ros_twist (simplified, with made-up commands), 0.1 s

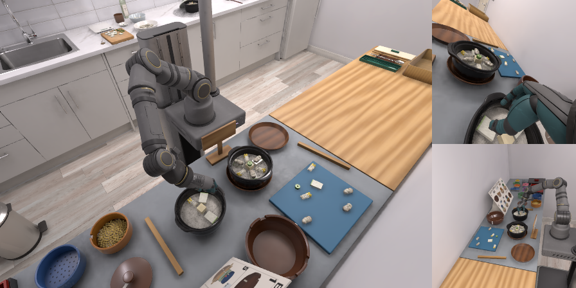R 404 -214 96, -12 14 -98, 75 66 0, 22, tips 12 15 105, 13 63 106, 6 36 61. Base. Camera 748 -409 727, -56 40 -72, 62 79 -5

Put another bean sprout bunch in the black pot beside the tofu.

twist: {linear: {x: 0.088, y: 0.196, z: 0.030}, angular: {x: 0.12, y: 0.10, z: -0.37}}
gripper: {position: 0.023}
thumb: {thumb_x: 0.009, thumb_y: 0.011, thumb_z: 0.000}
index: {index_x: 0.000, index_y: 0.000, index_z: 0.000}
middle: {middle_x: 0.000, middle_y: 0.000, middle_z: 0.000}
cmd_vel: {linear: {x: 0.000, y: 0.000}, angular: {z: 0.00}}
